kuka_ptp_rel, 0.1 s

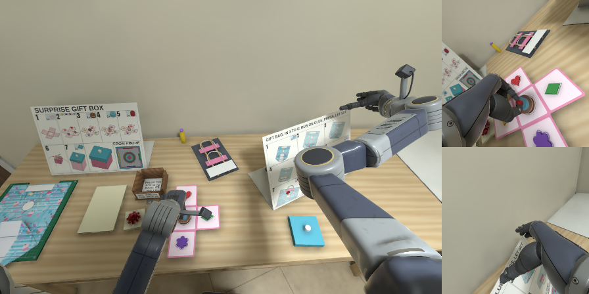R joints 1 73 68 64 -11 -67 4, 712 -425 1093, 62 54 -57, 65 -76 0, 96, tips 15 -12 123, 21 106 124, 4 106 125, -13 107 122, -28 104 102. L joints -9 -9 -6 116 -16 -73 21, 401 155 832, -1 4 -100, -99 -11 0, 4, tips 15 -33 124, 16 -58 125, 6 -45 63, -10 -42 56, -22 -42 51. Torso joints 609. Base. Camera 114 3 1471, 69 4 -73, 5 -100 0

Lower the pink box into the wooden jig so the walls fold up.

L: PTP_REL {A1 0.35, A2 1.47, A3 0.39, A4 0.57, A5 0.60, A6 -1.88, A7 -0.98}
L: GRIP(0.0)
